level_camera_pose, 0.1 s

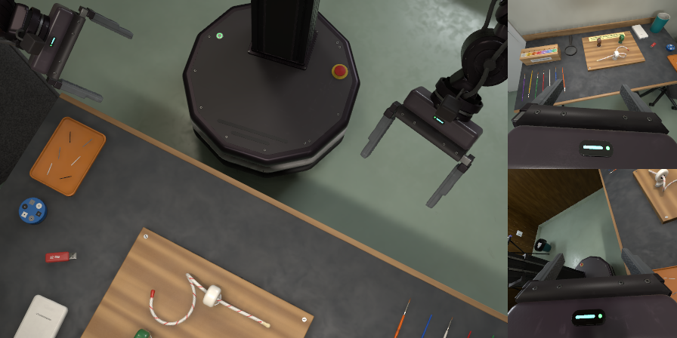R -251 1053 463, 79 58 -18, -46 38 -80, 110. L 214 959 246, -46 64 -62, -75 9 65, 110. Camera 1259, 0 97 26, 100 1 0
R437763366579558482454538420110 L553740311454564438425509565110

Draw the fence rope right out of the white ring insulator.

hold
